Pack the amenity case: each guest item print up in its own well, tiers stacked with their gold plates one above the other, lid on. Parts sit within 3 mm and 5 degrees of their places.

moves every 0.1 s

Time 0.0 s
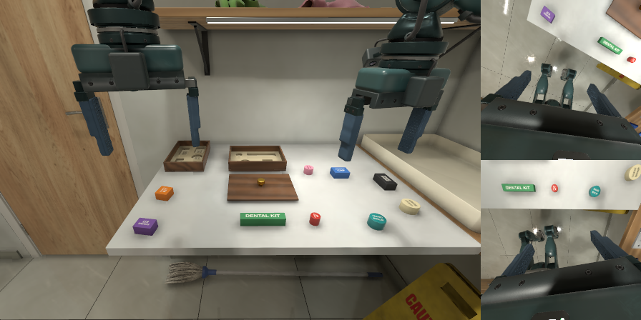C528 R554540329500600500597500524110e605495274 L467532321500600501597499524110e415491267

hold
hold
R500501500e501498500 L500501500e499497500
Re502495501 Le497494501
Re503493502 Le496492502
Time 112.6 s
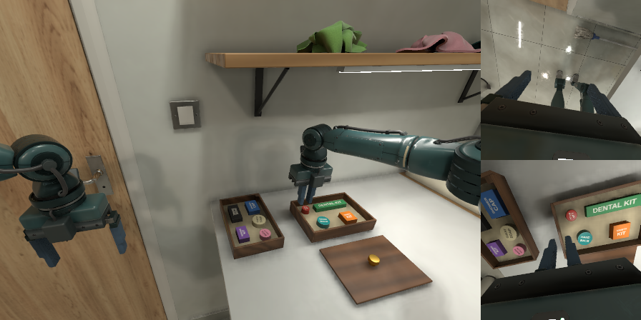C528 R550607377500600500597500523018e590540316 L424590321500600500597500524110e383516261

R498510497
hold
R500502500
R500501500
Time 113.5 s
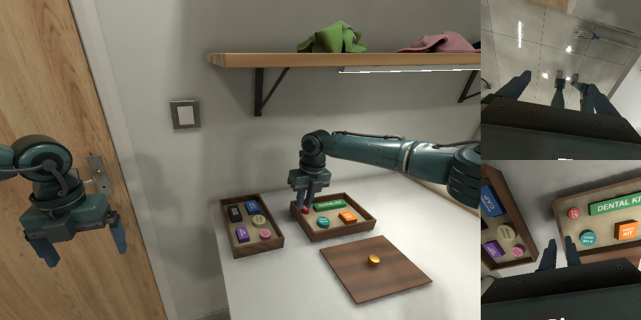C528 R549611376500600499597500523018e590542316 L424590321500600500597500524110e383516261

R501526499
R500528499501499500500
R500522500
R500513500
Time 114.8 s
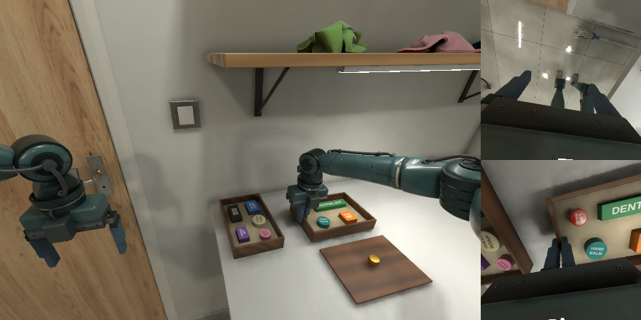C528 R549623376500600500597500524006e589547316 L424590321500600500597500524110e383516261

R500485500e501491499
R501473500e502485499
R500465498501498498500
R497467492501492498500
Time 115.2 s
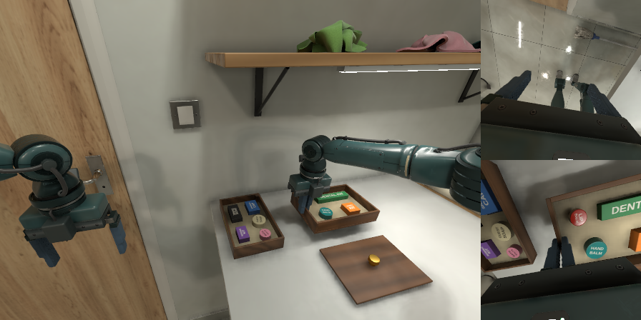C528 R549612375499600500596501527006e591542315 L424590321500600500597500524110e383516261

R493474486500485498500
R487483483500482498500
R482491482500481498500
R480497483501481499500
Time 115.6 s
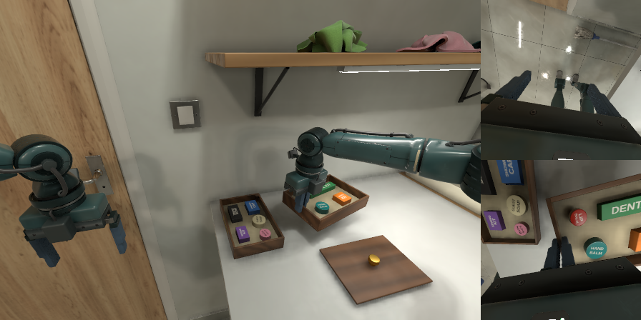C528 R543606368500600500585500552006e593539314 L424590321500600500597500524110e383516261

R480499484501482499500
R482499484501482499500e496495502
R483498485501482498500
R484498486501482498500
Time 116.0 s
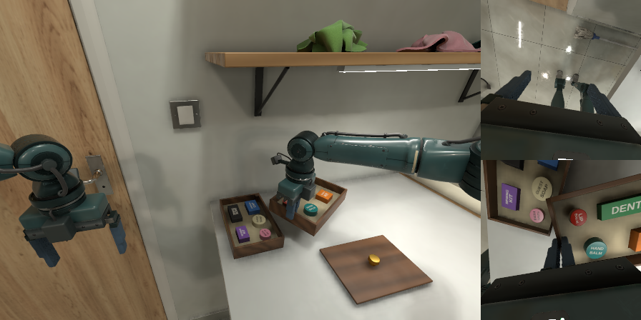C528 R535606361500600500568500574006e592538314 L424590321500600500597500524110e383516261

R484499487501482499500
R485499488501482499500
R486499489501482498500
R487498490502482498500
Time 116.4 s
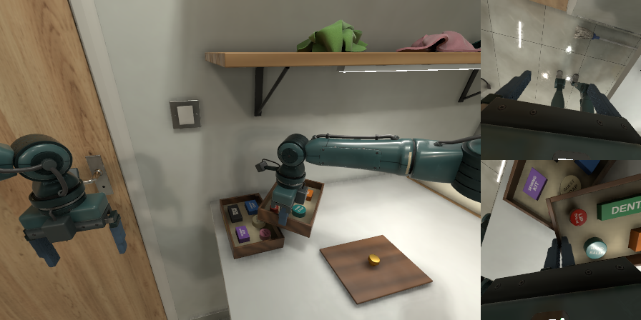C528 R529606356501600500544500590006e590538315 L424590321500600500597500524110e383516261

R487498490502482499500
R488499492501483500500
R488499493501483499500
R488499495502482499500e493496503
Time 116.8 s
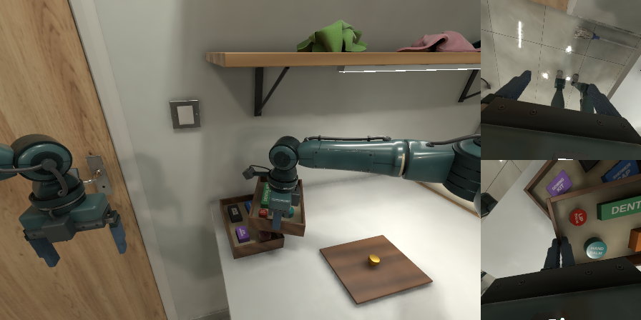C528 R523606352500600500518500598006e588539317 L424590321500600500597500524110e383516261

R488498496502482499500e493496503
R489498497502482499500e494500503
R489499498502482500500e494501503
R489500499502482500500e493499503
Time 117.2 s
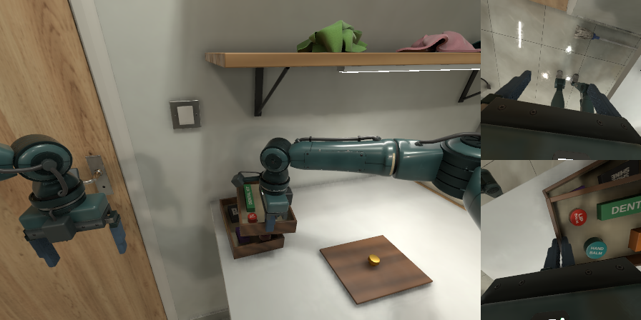C528 R518606351500600500490500599006e585539318 L424590321500600500597500524110e383516261

R488500501502483500500e490498504
R490502501502489500500
R493504500501495500500
R496503500501498500500
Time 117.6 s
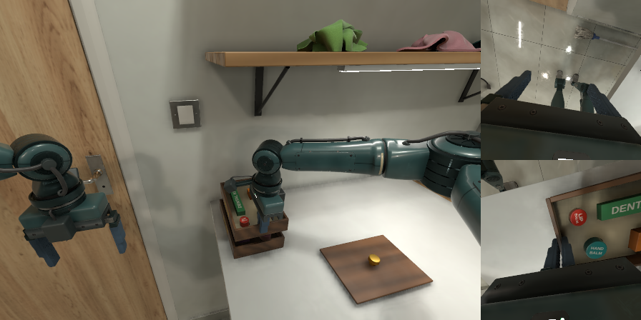C528 R514608351500600500475500597006e581539320 L424590321500600500597500524110e383516261

hold
R500498500502500501500
R500498500
R500499501
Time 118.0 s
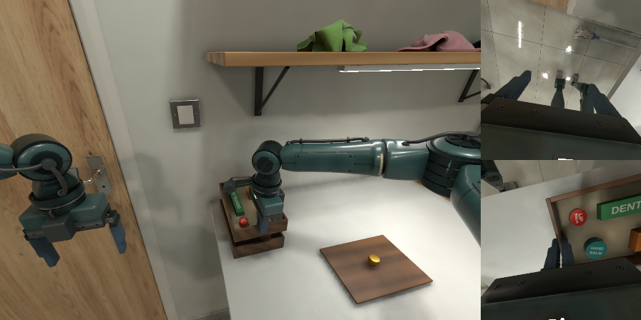C528 R514608351500600500475500597006e581539320 L424590321500600500597500524110e383516261

R499500502502500503500
R498501503503500507500
R498501502503501508500
R498502501503501506500
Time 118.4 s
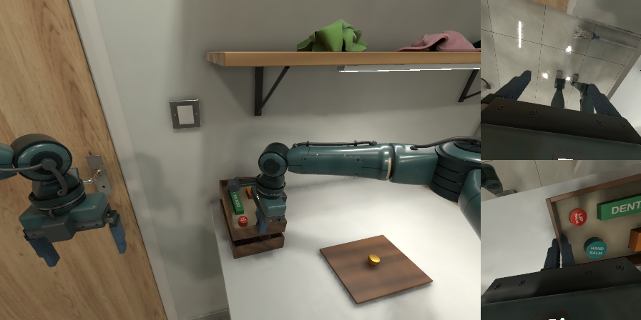C528 R514609352491600502476496597006e584540319 L424590321500600500597500524110e383516261

R499505501502500504500
R499507500
R500507500
R500506500
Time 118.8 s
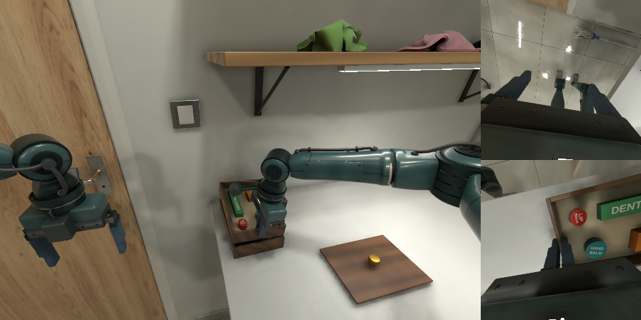C528 R513612352489599502475495597006e585542318 L424590321500600500597500524110e383516261

R503503499
R505501498
R506501497501500500500
R506502497
